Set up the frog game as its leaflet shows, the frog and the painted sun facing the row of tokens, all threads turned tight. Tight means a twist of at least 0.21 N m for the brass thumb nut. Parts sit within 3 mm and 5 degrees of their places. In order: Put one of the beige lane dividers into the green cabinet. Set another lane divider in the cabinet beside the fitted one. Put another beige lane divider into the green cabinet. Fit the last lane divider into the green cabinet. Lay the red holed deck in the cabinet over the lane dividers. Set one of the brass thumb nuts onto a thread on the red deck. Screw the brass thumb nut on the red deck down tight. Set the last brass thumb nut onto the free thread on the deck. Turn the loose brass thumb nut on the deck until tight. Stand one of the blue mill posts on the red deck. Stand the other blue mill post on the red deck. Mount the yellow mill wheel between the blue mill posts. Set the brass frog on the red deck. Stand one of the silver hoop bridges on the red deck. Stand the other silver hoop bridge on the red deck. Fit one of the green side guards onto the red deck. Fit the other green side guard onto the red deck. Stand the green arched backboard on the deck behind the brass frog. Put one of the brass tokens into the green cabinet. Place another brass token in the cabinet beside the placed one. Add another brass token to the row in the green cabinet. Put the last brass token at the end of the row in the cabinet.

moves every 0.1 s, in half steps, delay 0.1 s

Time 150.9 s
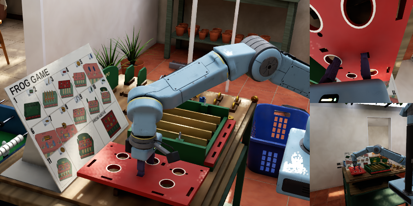C524 R503664501499600500456499410049e575592533

R515456559500536500500
R516466561500538500500
R516470561500536498500
R516476561500534498500
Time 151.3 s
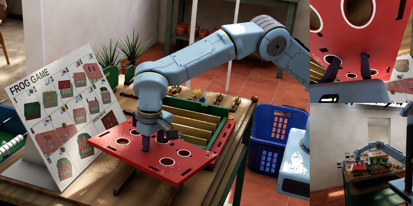C524 R506654513499600499434499425049e581580539

R516482561500534500500
R518484564500536500500
R518486566502536498500
R518490566502536498500
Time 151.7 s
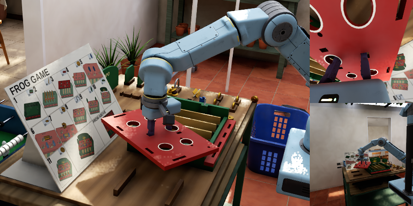C524 R510650527499600499416499446049e585572544

R518492566500536500500
R520492566500536500500
R517492568500536500500
R518492566500536500500
